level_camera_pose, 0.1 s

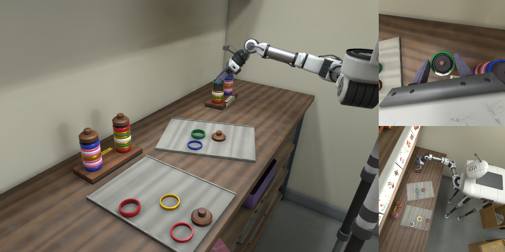R 160 445 1339, -63 77 9, 15 0 99, 58. Base. Camera 588, 1 47 88, 100 -3 0
R540611585437577509515500599058 B500500500

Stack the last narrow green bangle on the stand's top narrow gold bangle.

R540617585437577509515500599054
